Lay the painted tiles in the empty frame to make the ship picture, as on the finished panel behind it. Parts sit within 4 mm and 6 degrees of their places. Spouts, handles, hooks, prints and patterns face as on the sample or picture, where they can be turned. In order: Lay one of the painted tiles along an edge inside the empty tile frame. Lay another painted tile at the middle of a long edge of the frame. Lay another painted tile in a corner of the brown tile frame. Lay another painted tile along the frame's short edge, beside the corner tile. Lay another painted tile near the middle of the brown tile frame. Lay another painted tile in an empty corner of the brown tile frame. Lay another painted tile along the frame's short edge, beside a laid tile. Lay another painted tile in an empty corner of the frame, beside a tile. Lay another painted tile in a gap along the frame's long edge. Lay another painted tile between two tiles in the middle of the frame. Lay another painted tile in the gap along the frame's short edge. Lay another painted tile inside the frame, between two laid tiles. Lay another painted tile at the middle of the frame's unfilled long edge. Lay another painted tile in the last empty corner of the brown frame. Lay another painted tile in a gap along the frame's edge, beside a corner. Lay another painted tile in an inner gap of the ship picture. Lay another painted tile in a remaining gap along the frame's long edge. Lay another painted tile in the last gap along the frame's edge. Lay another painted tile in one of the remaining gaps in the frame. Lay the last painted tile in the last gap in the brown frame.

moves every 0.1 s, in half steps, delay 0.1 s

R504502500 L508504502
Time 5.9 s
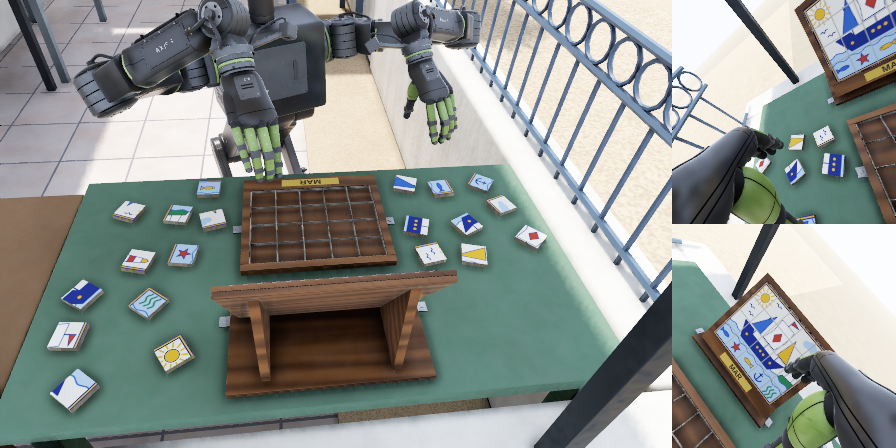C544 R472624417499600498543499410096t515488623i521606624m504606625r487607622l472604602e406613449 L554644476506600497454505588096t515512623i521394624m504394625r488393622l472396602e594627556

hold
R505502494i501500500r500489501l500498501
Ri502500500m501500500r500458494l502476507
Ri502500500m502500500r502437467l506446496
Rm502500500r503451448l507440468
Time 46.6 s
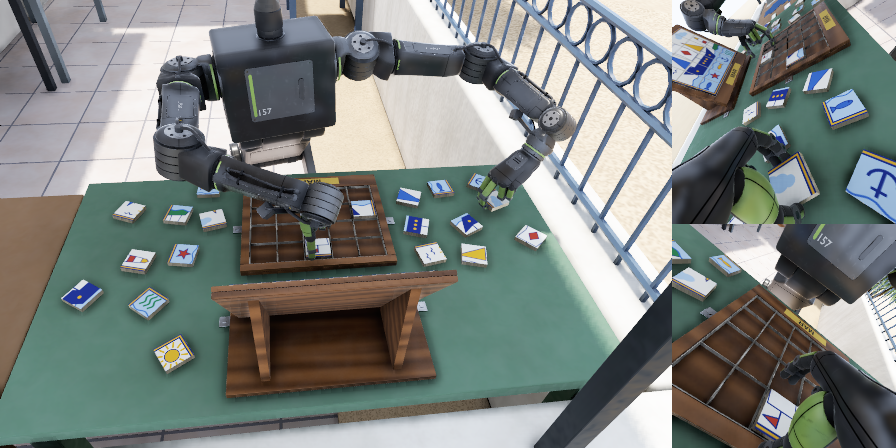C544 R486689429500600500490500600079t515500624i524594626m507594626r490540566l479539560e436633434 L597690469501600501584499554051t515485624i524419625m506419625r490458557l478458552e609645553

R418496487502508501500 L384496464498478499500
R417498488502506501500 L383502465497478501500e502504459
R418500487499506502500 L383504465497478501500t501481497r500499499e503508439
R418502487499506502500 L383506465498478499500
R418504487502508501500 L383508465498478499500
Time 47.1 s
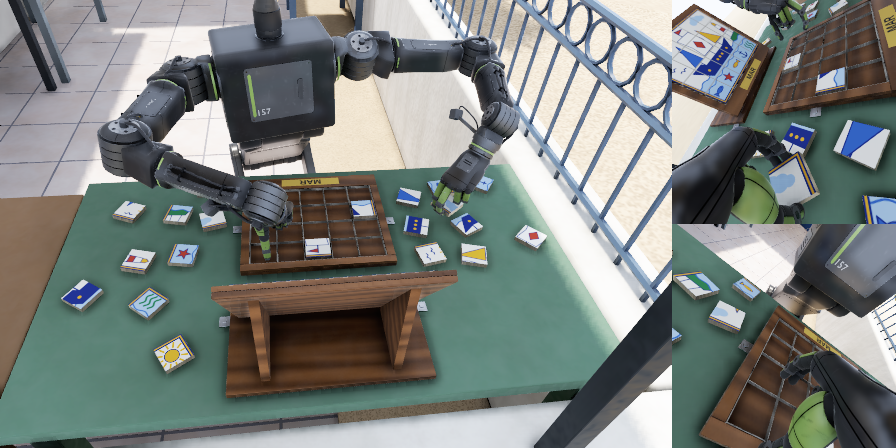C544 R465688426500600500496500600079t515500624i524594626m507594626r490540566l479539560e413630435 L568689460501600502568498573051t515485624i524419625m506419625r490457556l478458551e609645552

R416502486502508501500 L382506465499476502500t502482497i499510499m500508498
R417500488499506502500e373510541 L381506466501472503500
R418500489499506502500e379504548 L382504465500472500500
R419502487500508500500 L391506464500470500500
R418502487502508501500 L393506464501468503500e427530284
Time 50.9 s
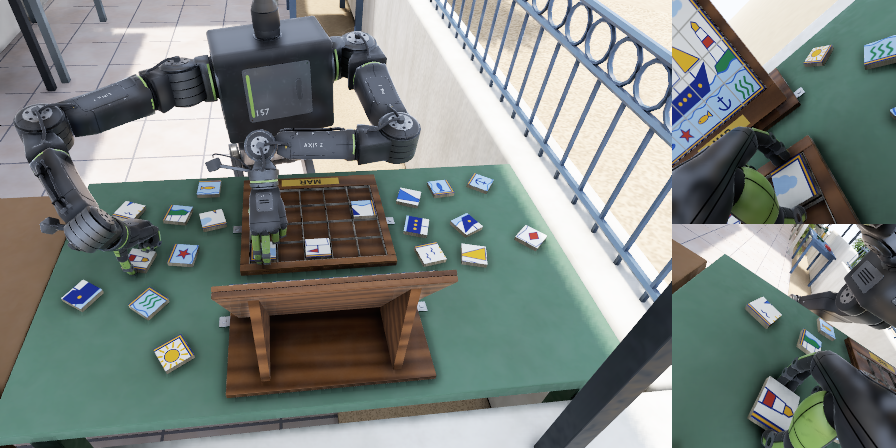C544 R398699420500600500514500599053t515513624i524581626m506581625r490540565l478539559e368635457 L466694427500600501485500599062t515491625i524414626m507413625r490458557l478459552e550650469

Rt501519497i499492499m500491498r500500497l501501497 Lt500503500r500502507l500501504
Rt501520497i499489499m500488498r500500497l501501498 Lm499501500
Ri499488499r500500497l501500498 Lr500500503l500500502
Rr500500497l500500498 Lr500500502
Ri499490499r500500497l500500498 Lr500500502l500500502
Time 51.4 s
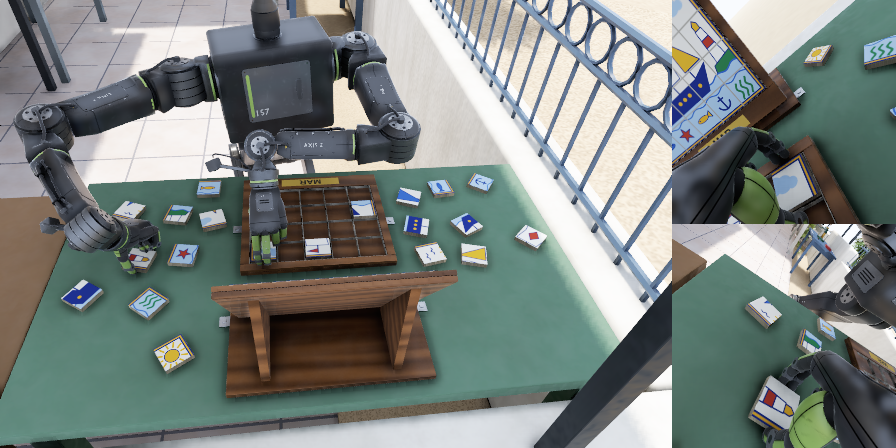C544 R398699420500600500514500599051t515515624i523580626m506580625r490540560l479540555e368635457 L466694427500600501485500599066t515494625i524413626m506413625r490459564l478460557e550650469

hold
R506498501t501518497i500491499m500490498r500501498l500501498 L496500518t500506500i500494500m500493500r500500502l500500501
R508486502m500491498r500501498l500501498 L496494518
R513472502500508504500 L502486519t500505500i500495500
R528462507500516504500t501517497i499492499r499501499l500501499 L525482521499510502500l501500501
R547458514501526503500 L553482524501512503500
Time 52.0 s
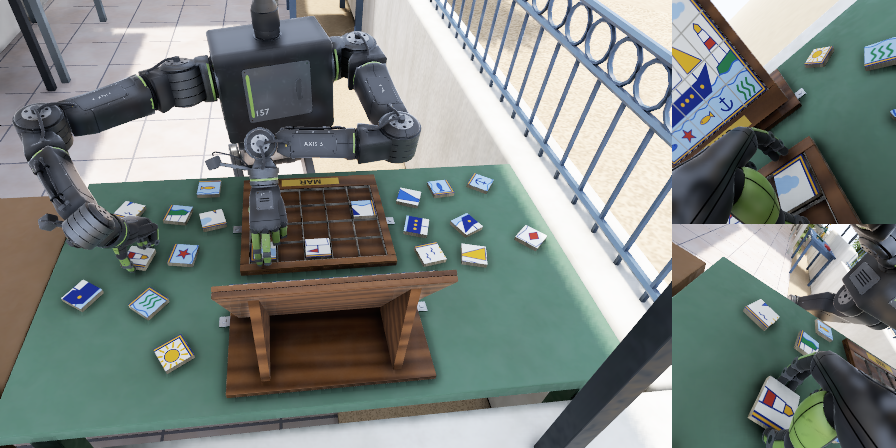C544 R398695420500600500516500599051t515514624i524580626m506580625r490541557l478541552e368634458 L467691427500600500486500599078t515499625i524407626m506406625r490459566l478460558e553649470

R572464522501538503500 L590486530502512501500l501501501
R590476526501550503500r500502499l500500499e481504522 L621492535500514500500e532484511
R601486529499556502500e476506526 L645498535499516502500e556484527
R605494531499560502500e473510529 L658502532501514503500e563486540
R605500531502560501500t502518497e471516532 L663506531502510501500e557490548
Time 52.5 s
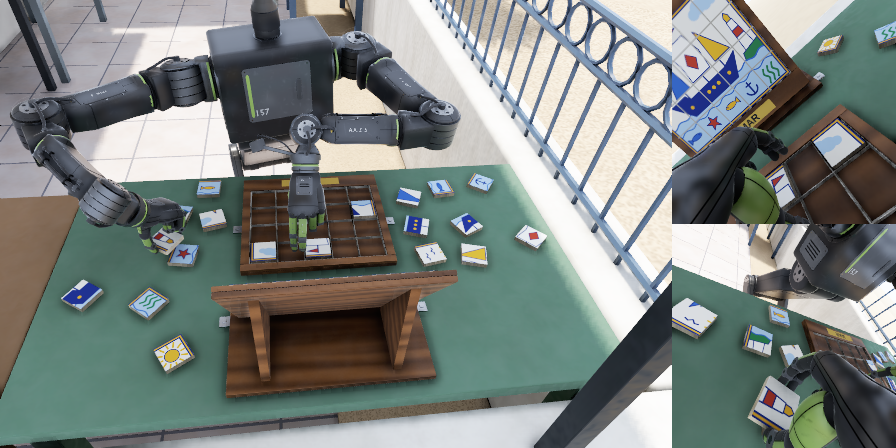C544 R421688428499600499557501582051t515514624i524580625m506580625r490543556l478542551e368632458 L497688437499600500501500600079t515500625i524406626m506406625r490460567l479461560e584648488

R605502531502560501500e474514530 L665508531502510501500e554488558
R606506529500558500500 L661512534502510501500e546484560
R609508528499560502500 L661516539502512501500e537484565
R609512528503562504500 L652520539502514501500e527484560
R602516528505560503500 L638524536504514502500
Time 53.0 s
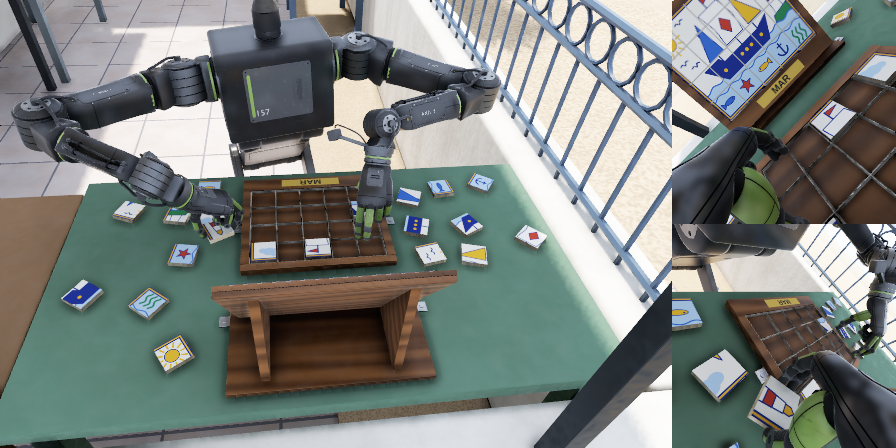C544 R445688436499600500588501547051t516514624i524581625m506580625r490543556l478542551e372630455 L530689446500600500514500599079t515500625i524406626m506406625r490460567l479461560e607646527

R590516526505556503500 L616526532504514502500
R572516522505548503500 L591524524502514501500
R551514514505536503500 L557522516
R531510509508524502500 L530518508504508502500
R519506507 L513514504
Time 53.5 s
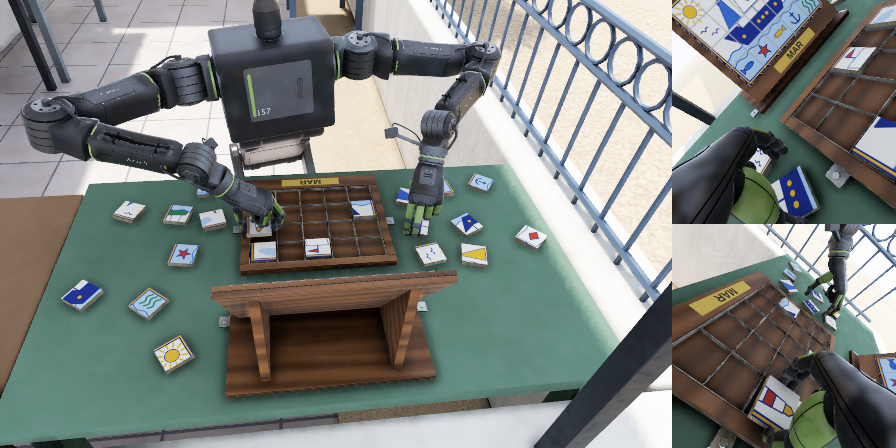C544 R463692441499600501599501512051t516515624i524581625m506580625r490543556l478542551e379627449 L554694452500600500523500597079t515500625i524406626m506406625r490460567l479461560e609644546

hold
L502506501502502501500
hold
L502506501
hold
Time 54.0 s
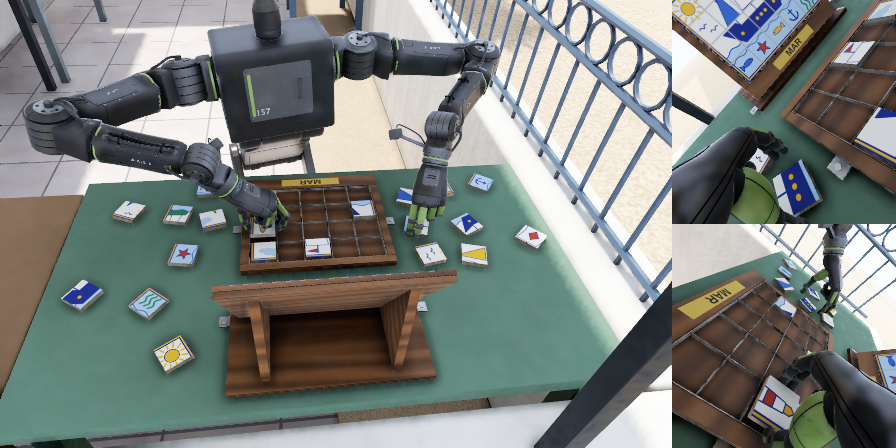C544 R464692441500600501599500511051t516515624i524581625m506580625r490543556l478542551e379627449 L555694453500600500523500597079t515500625i524406626m506406625r490460567l479461560e609644546

R505504503 L505512498
R505508503505508503500 L509518495
R507512504 L509522495
R507514504 L506524496
R507512504507508504500 L504522497
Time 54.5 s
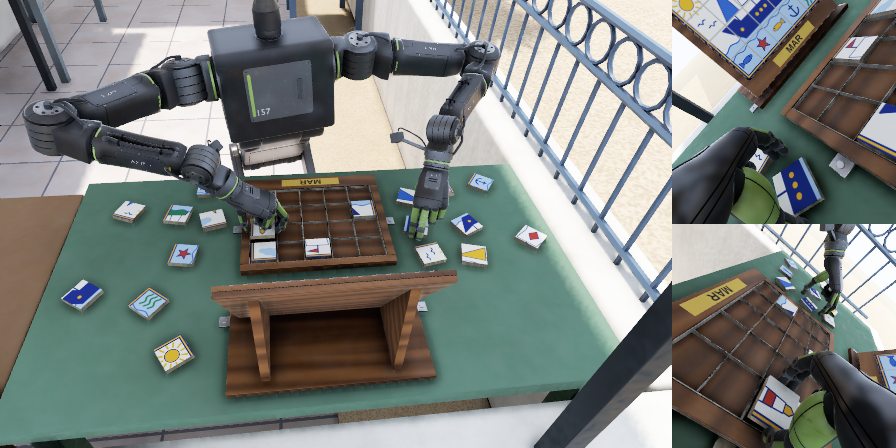C544 R464694441500600500599500512051t516515624i524581625m506580625r490543556l478542551e379628449 L556697452500600500523500597079t515500625i524406626m506406625r490460567l479461560e609645546

R507508504 L503518499
hold
hold
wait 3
R505502507 L502504505
hold
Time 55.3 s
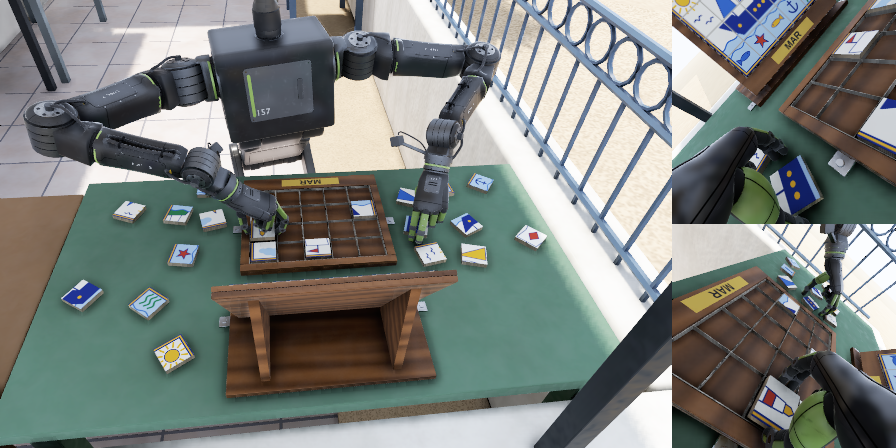C544 R464695441500600501599500513051t516515624i524581625m506580625r490543556l478542551e379629449 L556698451500600500523500597079t515500625i524406626m506406625r490460567l479461560e609645546

hold
Rt500518497
R509502504
hold
R509502504 L501508498
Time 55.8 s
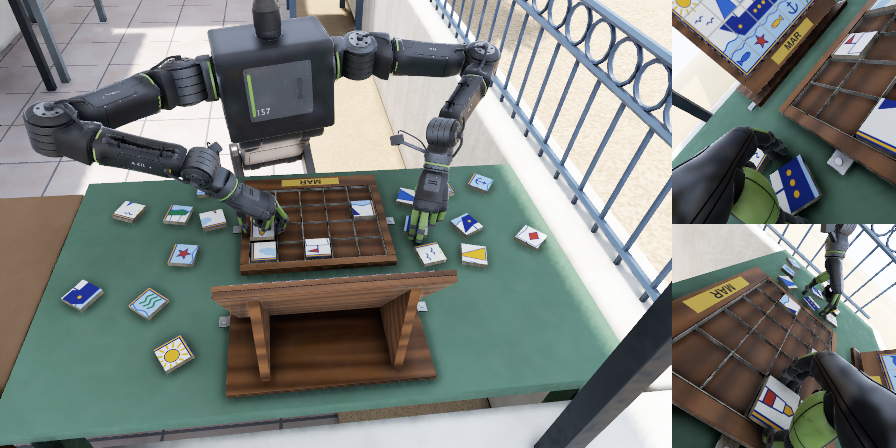C544 R463695441500600500599500513051t515515624i524581625m506580625r490543556l478542551e379629449 L556698452500600500523500597079t515500625i524406626m506406625r490460567l479461560e609645546

R512502503 L502510496
hold
R510502503 L503510499
hold
hold
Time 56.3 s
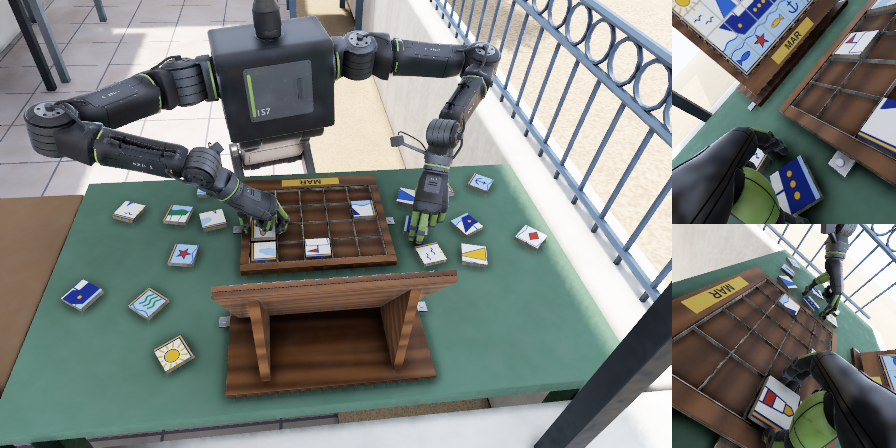C544 R464695441500600501599500513051t515515624i524581625m506580625r490543556l478542551e380629449 L556698451500600500523500597079t515500625i524406626m506406625r490460567l479461560e609645545

Rt501515498i500493499m499492498 Lt500497500i500503500m500504500
Rt500506500i500497500m500497500 Lt500489500i500511500m500512500
R507502504t500499500i500501500m500501500 Lt500489500i500511500m500512500
Rt500498500i500503500m500503500 Lt500490500i500511500m500511500
Rt500496500i500505500m500505500 Lt500503500i500504500m500505500
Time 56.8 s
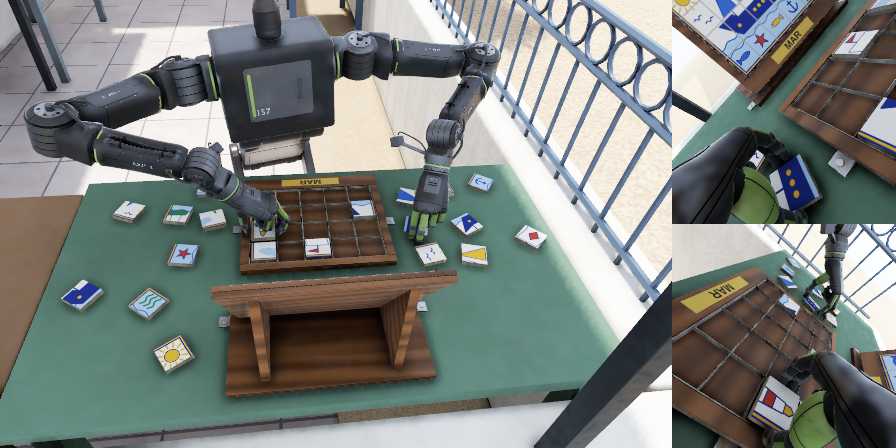C544 R464695441500600501599500513055t515512624i524582625m506582626r490543556l478542551e379629449 L556698451500600500523500597056t515489625i524418626m506419625r490460567l479461560e609645545

Rt500493500i500507500m500507500r500498503l500499503 Lt500501500i500500499m500501500
Rt500494500i500504500m500504500r500497504 Lt500493499i500502499m500502499r500500499l500500499
Rt500497500i500501500m500501500r500498506l501498506 Lt501483498i499506499m500506498r500500497l500500497
Rl501499504 Lt501479497i499509499m500509498
Rl500500503 Lt501482498i499510499m500510498r500500497l501500497
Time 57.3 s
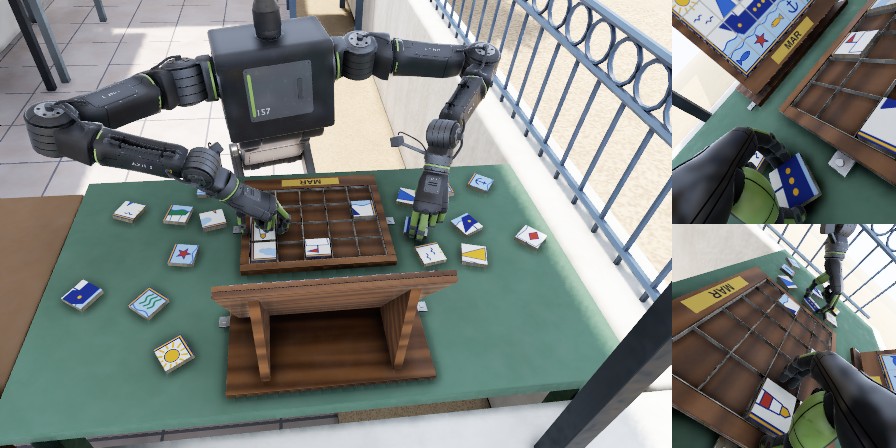C544 R464695441500600501599500513066t515506624i524587625m506587626r490540562l478540556e379629449 L556698451500600500523500597052t515487624i524420625m506421625r490460564l479461557e609645545

Rr500500502l500500502 Lt501480497i499512499m500512498r500500497
Rr500500502 Lr500500497l501499498
Rr500500502 Lr500500497l500500498
Rr500500502l501500501
Lt501482498i500509499m500510498r500500497l500500498
Rt500496500i500504500m500504500 L502506501t501483498m500509498l500499498
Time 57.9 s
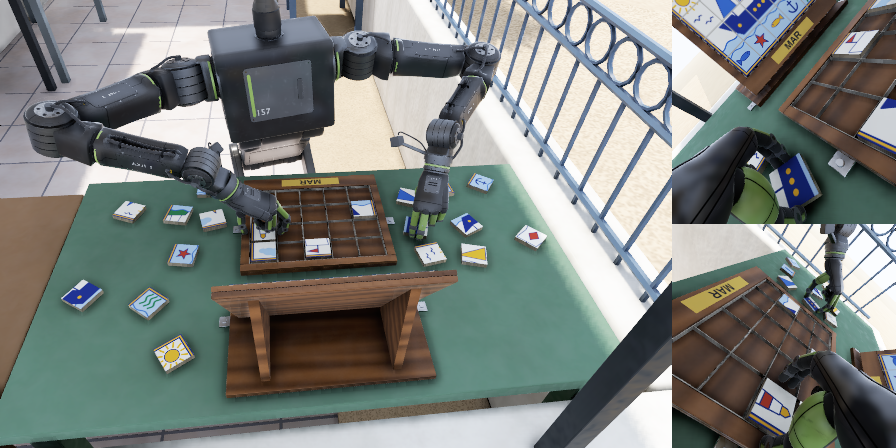C544 R464695441500600501599500513066t515506624i524587625m506587626r490540565l479540559e379629449 L556698451500600500523500597051t515487624i524422625m506422625r490460560l479461554e609645545

R507496504t500494500i500506500m500507500l500499501 L502496501t501484498i499508499r500499498
R504486500505508503500t500494500 L499482502l500499499
R493478488504500502500 L483472503502514501500t500485498i499507499m499508498r499499499l500499499
R476476471504490502500 L464468505502526501500r499499499
R452482448504476502500 L438472508502542501500
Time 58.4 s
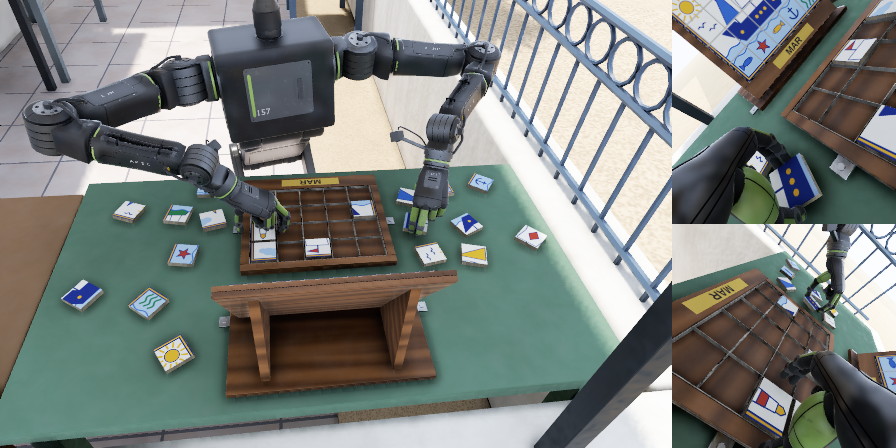C544 R462691438500600499599500517079t515500624i524593625m506594626r490540566l479539560e377629450 L553693452501600500529500596051t515488624i524422625m506422625r490459557l478459551e609644545

R429488427502464501500e433530556 L414482512502556501500e485500370
R417492415500458500500e447524545 L400490514502564501500t501483498i500508499r500499499l500499500e477496351
R414494411497454501500e467522526 L397496514502566501500
R415500410497452501500e488526507 L399502515501566503500
R417506410499452502500e505522494 L402504514501564503500
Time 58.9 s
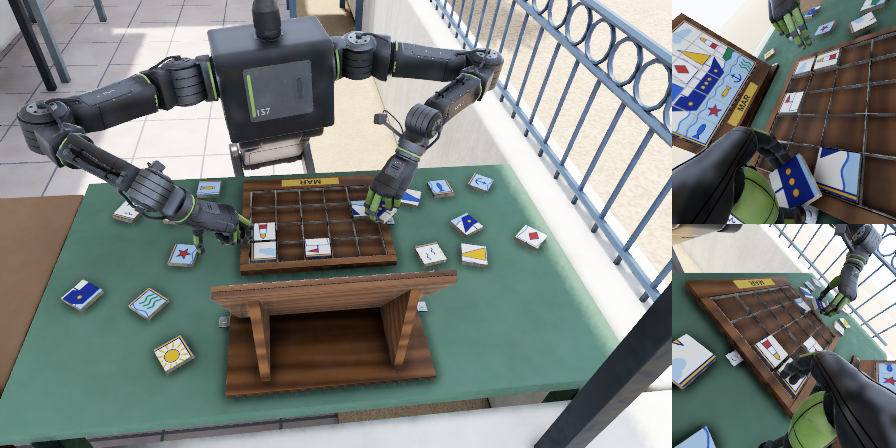C544 R440688418500600499587500550079t515499624i524593625m506594626r490540566l479539560e375631452 L528688455501600500571499570051t515488624i524422625m506422625r490458556l478458551e607645529

R419514411501452503500e526522479 L402508514501562503500
R421520415500454504500e544522468 L405510512501558503500
R431522426498460504500 L418512509501552503500
R443522443500466504500 L432512507501544503500
R467518468500474504500 L454508504500530504500
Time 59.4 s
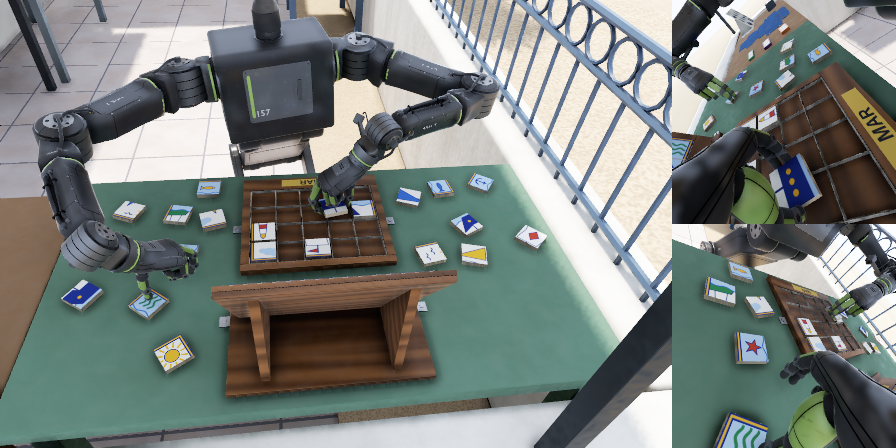C544 R418692395501600500560499580079t515499624i524593625m506594626r490540566l479539560e389633442 L500690458501600500597499523051t515488624i524422625m506422625r490458556l478458551e597649505

R486514489500482504500 L477508502501518503500
R501508503 L496506500
L507506499499502502500
R518506518
hold
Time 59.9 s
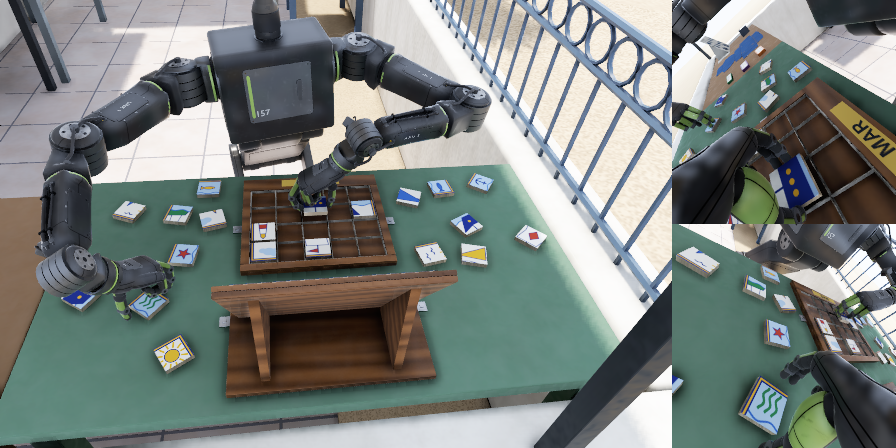C544 R412694390501600500553500585079t515499624i524593625m506594626r490540566l479539560e393635440 L493690460500600500600500509051t515488624i524422625m506422625r490458556l478458551e594651501

hold
R515508523 L512506495
R514514531 L509512495502498501500
R513520533 L508516497
R513524528 L508520497
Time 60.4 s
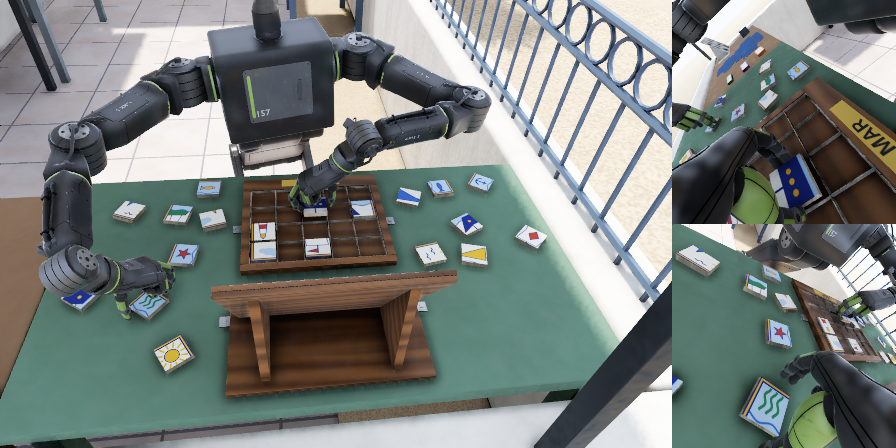C544 R412695391500600500553500585079t515499624i524593625m506594626r490540566l479539560e391635441 L493692459500600500600500510051t515488624i524422625m506422625r490458556l478458551e594652500

R514522522 L510520498
R515518519 L510516498
L510510498
R514506516
hold
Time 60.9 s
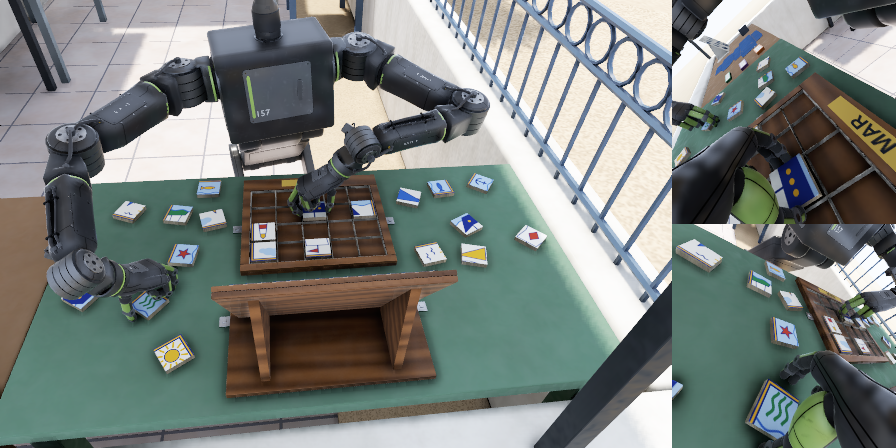C544 R412699393500600500553500585079t515499624i524593625m506594625r490540566l479539560e390637442 L492695459500600500599500510051t515488624i524422625m506422625r490458556l478458551e594653500

hold
L512504497
Rt500502500i500498500m500498500 Lt501486499i499507500m500507499
R514502513t500512500i500488500m500488500 Lt501494500i499503500m500503500
L510504498t500501500i500499500m500499500
Rt500511500i500489500m500488500 Lt500502500i500497500m500497500
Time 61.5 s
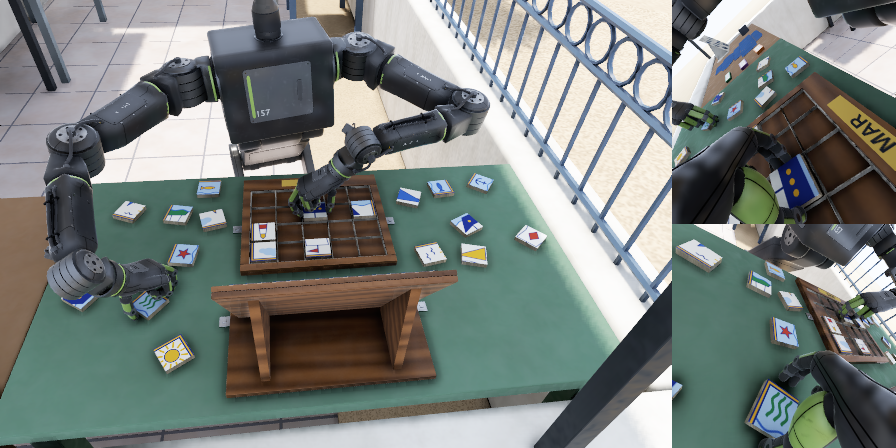C544 R412699393500600500553500585058t515509625i524582626m506583625r490540566l479539560e390637442 L493695459500600500599500510054t515490624i524420625m506421626r490458556l478458551e594653501

Rt500498500i500495500m500495500 L509504500t500504500i501496500m500496500
Rt500501500i500499500m500499500 Lt500506500i500492500m500492500r500502502l500501501
Rt500509499i499497499m500497499r500500499l500501498 Lt500504500i500494500m500494500r500501504l501502505
Rt501518498i499492499m500493498r500500497l501500497 Lt500501500l500501503
Rt501520497i499490499m500491498l501501497 Lr500501506l501501505
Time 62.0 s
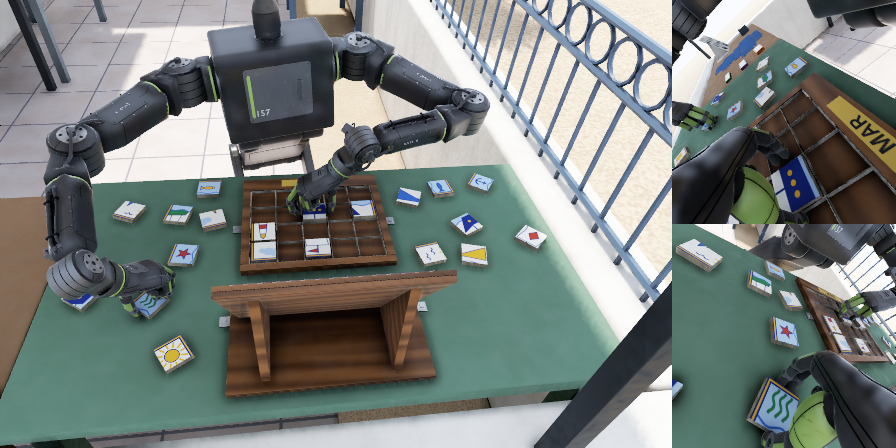C544 R412699393500600500553500585052t515513624i524579625m506580625r490540564l479539558e390637442 L492695460500600500599500510066t515494624i524413625m506413625r490459560l478460555e594653501

Ri499490499m500491498r500500497l501501497 Ll501501504
Rt501520497i499488498m500489498r500500497 Lr500501505
Rl500500498 Lr500500502l500500502
Rr500500497l500500498 Lr500500501l500500501
hold
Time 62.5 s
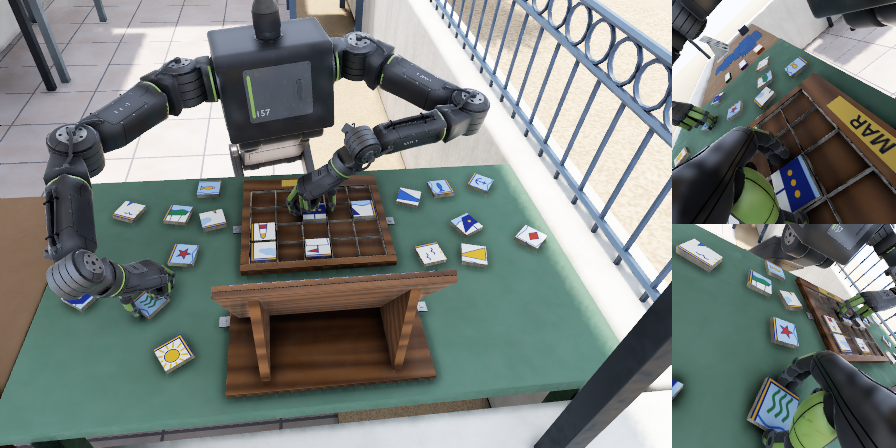C544 R412699393500600500553500585051t515513624i524578625m507579625r490540560l479540554e390637442 L492695460500600500599500510066t515494624i524413625m506413625r490460566l479461559e594653501

Rt501519497i499490499m499490498r500501497l500501498 L512504497
R515502519t501518498m499491498l500501498
R517500520
Rt501517498r500501499l500501499
Ri500491499l500501499
Rm500492498
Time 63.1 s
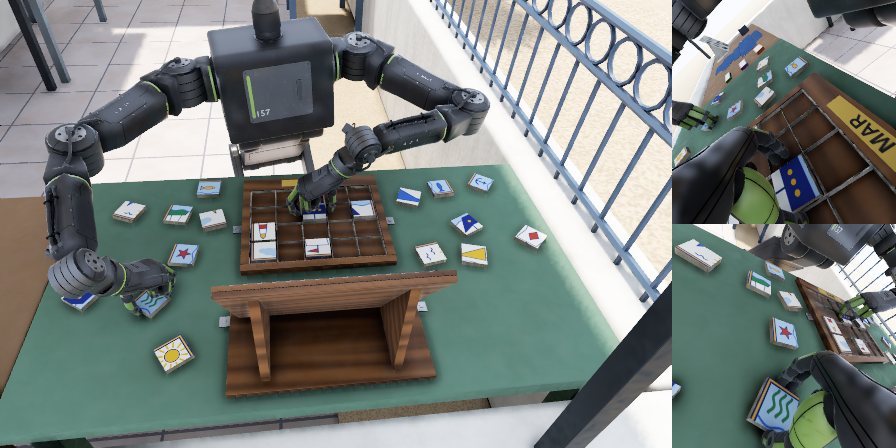C544 R413699393500600500553500585051t515512624i524578625m506578625r490542557l478542551e390637442 L493695460500600500599500510066t515494624i524413625m506413625r490460566l479461559e594653501

Rt501517498r499501499
R513498515t501516498 L510502498500498500500t500506500i500493500m500493500
R513486515 L512494497
R515472519 L518486495502496501500t500505500
R523464531501494503500 L532480489502484501500
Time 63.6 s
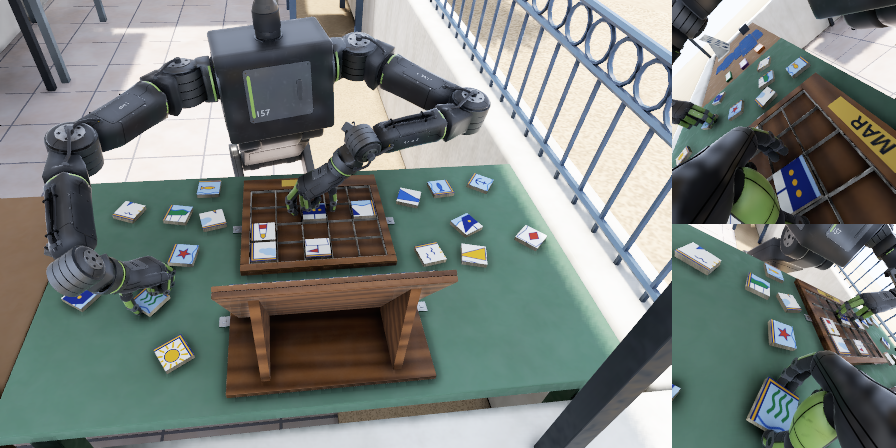C544 R413695394500600500552500585051t515512624i524578625m506578625r490542556l478542551e389635442 L494692459500600501599500513078t515500625i524406626m506406625r490460566l479461559e594652501

R534462550502488501500e472490517 L549480482500472500500
R551468574500482500500e456492525 L573484473500456500500
R560476592500480500500 L592490467502442501500
R563488600502478501500 L601498462502434501500
R566494601502476501500 L602500459502434501500
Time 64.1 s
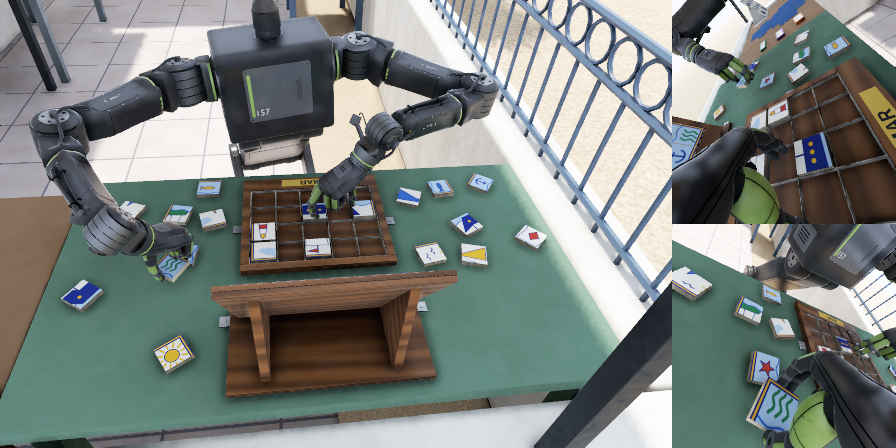C544 R424688413500600499537501593051t515512624i524578625m506578625r490542556l478542551e382631447 L510688453500600500586500552079t515500624i524406626m506406625r490460566l479461559e602647514

R567500600502476501500 L600504460502434501500
R569502600503476499500e464508525 L597506461501434498500e484478455
R571504601503476499500e469506523 L594508461501434498500e478480445
R571502601500476500500e471510519 L592506462502436501500
R572504599500476500500e478512514 L591508464502436501500
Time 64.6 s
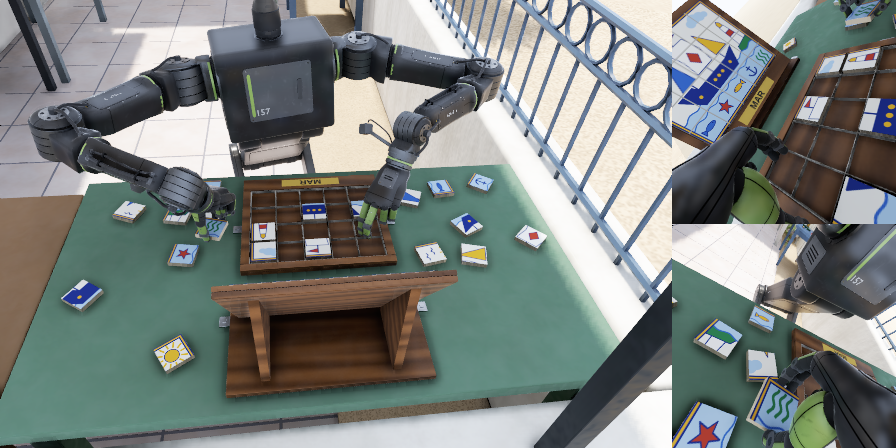C544 R440688441499600499516501599051t515512624i524578625m506578625r490542556l478542551e385629445 L534688442500600500540500592079t515500624i524406626m506406625r490460566l479461559e606645526

R573508598503476499500e480514510 L589512463500436500500
R570512594503476499500e486514506 L587516462501436498500
R570516590501476498500e489514504 L583522462503438499500
R562516577500478500500e485516504 L571524468502448501500
R552516563502482501500e477516506 L556524476502460501500
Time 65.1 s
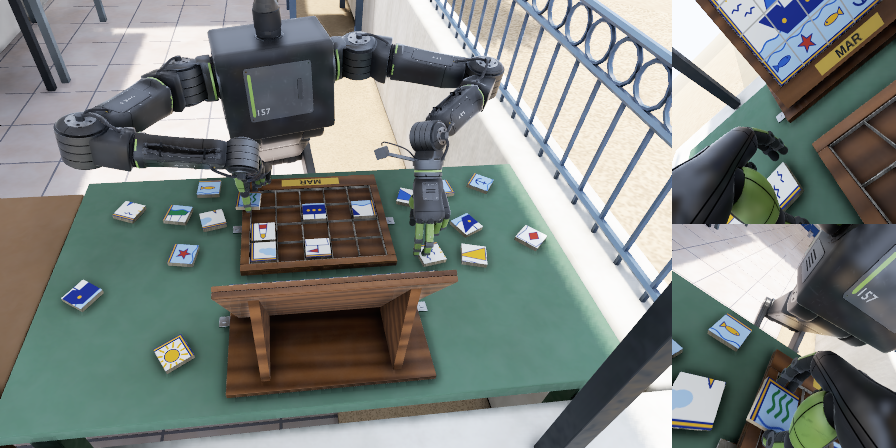C544 R457690466499600499494501600051t515512624i524578625m506578625r490542556l478542551e402629438 L556691433500600499484501599079t515500624i524406626m506406625r490460566l479461559e606645525

R537514543502486501500 L537520484502474501500
R524510525 L520516492502486501500
R514506511501494498500 L511510496502494501500
hold
hold
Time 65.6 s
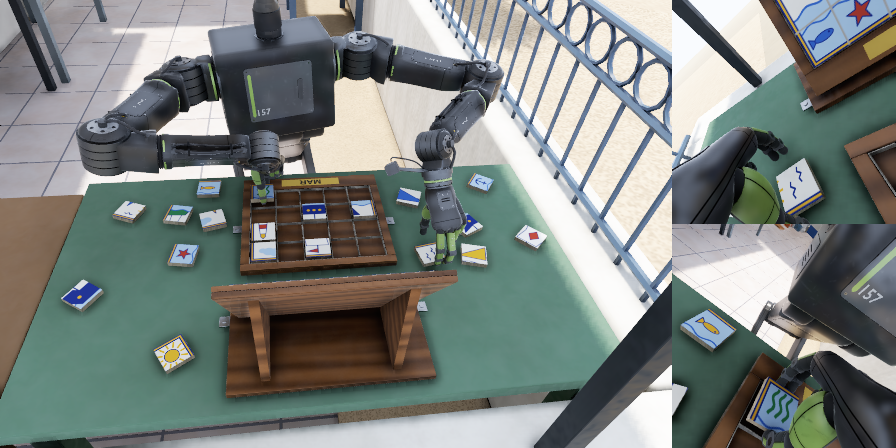C544 R461692473500600500488500599051t515512624i524578625m506578625r490542556l478542551e409630436 L561693430500600500470500595079t515500624i524406626m506406625r490460566l479461559e606646524

L503510499
R507508499 L504520495
R507514499 L508530493
R505514498499500502500 L507530495
R507512499 L504526495
hold
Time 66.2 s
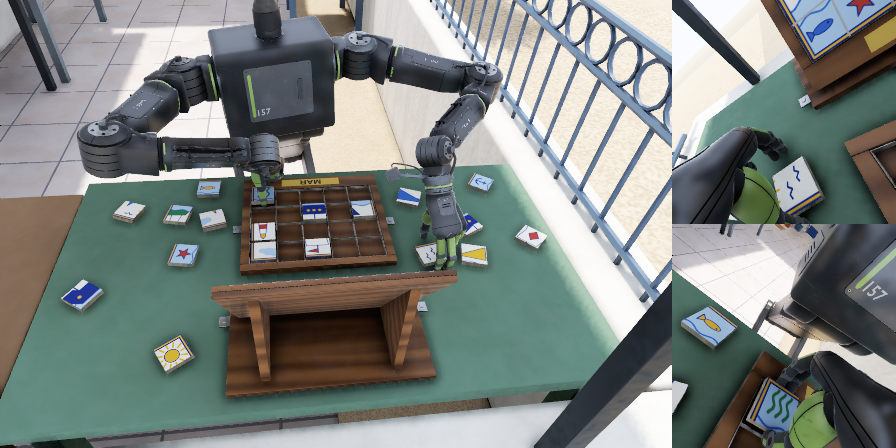C544 R461694472500600500489500599051t515512624i524578625m506578625r490542556l478542551e409632436 L562697430500600500470500595079t515500624i524406626m506406625r490460566l479461559e605648523

R507504499 L502510501
hold
L503506499
hold
hold
R505502498 L504508497
